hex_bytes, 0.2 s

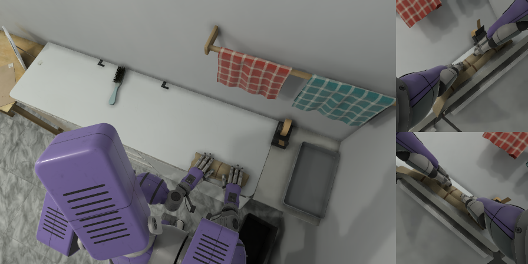R 53 1198 181, 9 93 34, 22 -36 91, 29, tips 56 104 74, 27 143 97, 4 153 102, -18 145 97. L -82 1196 242, 20 93 30, -52 36 -78, 29, tips 55 -104 74, 27 -143 98, 4 -153 102, -18 -144 98. Base. Camera 1965, -8 93 36, 100 8 0

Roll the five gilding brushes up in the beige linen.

7F881C816800800800B1E8008008008008008008008008008008008007F27E8813800800800B178008008008007EF7EF800800800800800800800800800
